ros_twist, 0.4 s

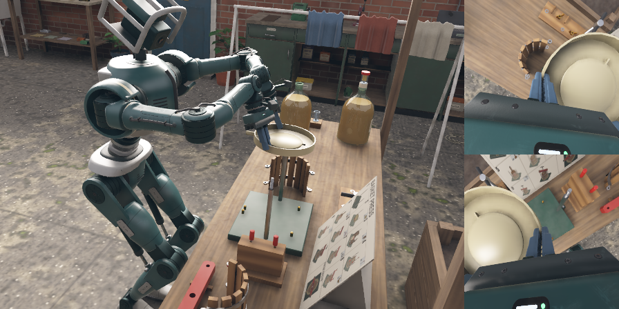R 495 -16 320, 39 -16 -91, -37 -93 1, 4. L 496 180 319, 39 17 -91, 37 -93 -1, 4. Base. Camera 728 -1206 913, -25 85 -46, 95 31 5

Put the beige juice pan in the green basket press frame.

right_twist: {linear: {x: 0.000, y: 0.000, z: 0.000}, angular: {x: 0.00, y: 0.00, z: 0.00}}
right_gripper: {position: 0.000}
left_twist: {linear: {x: 0.000, y: 0.000, z: 0.000}, angular: {x: 0.00, y: 0.00, z: 0.00}}
left_gripper: {position: 0.000}
cmd_vel: {linear: {x: -0.009, y: -0.116}, angular: {z: 0.000}}
